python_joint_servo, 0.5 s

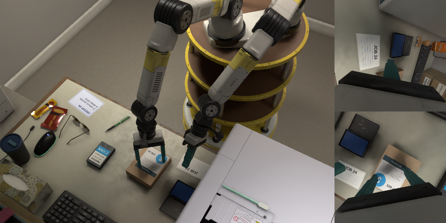R joints 46 51 -3 90 19 23 -62, 541 -585 749, 27 -2 -96, -7 -100 0, 88. L joints -40 75 15 67 -64 18 -44, 604 -457 778, 38 -42 -82, 50 -65 57, 0. Camera 1243 -639 2062, -57 11 -81, 23 97 -3
right.servo_j([0.801, 0.883, -0.058, 1.564, 0.338, 0.393, -1.075])
right.gripper.move(0.088)
left.servo_j([-0.705, 1.315, 0.265, 1.169, -1.118, 0.318, -0.773])
left.gripper.move(0.000)

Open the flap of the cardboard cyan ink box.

right.servo_j([0.755, 0.805, -0.108, 1.688, 0.317, 0.356, -1.043])
right.gripper.move(0.048)
left.servo_j([-0.706, 1.314, 0.263, 1.171, -1.119, 0.316, -0.771])
